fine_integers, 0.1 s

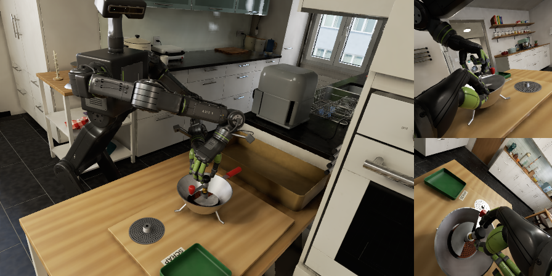R 557 -252 975, -1 -2 -100, -49 -87 2, 38, tips 15 20 124, 24 74 125, 7 74 125, -10 40 66, -21 39 59. L 481 -186 930, 7 -72 -69, -62 51 -59, 0, tips 14 -42 123, 23 -50 124, 5 -53 124, -10 -43 56, -22 -42 51. Base. Camera 766 -1016 1527, -25 86 -45, 94 33 10
55679,-25152,97483,30185,-7983,-83,3809,1478,2047,12410,2396,7358,12499,668,7353,12541,-1033,4019,6580,-2143,3884,5920,48108,-18577,93040,9397,-25521,11193,0,1432,-4219,12318,2284,-4971,12409,529,-5260,12420,-1042,-4290,5583,-2195,-4158,5107,0,0,0

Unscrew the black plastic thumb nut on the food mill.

55689,-25152,97369,30200,-8001,-142,3806,1489,2034,12412,2394,7363,12497,671,7394,12539,-1040,4017,6511,-2105,3889,5922,48185,-18480,92782,9477,-25543,11110,0,1879,-7104,10816,2122,-4319,12126,487,-3365,11137,-1065,-4323,5566,-2124,-4082,5179,8,-1,0
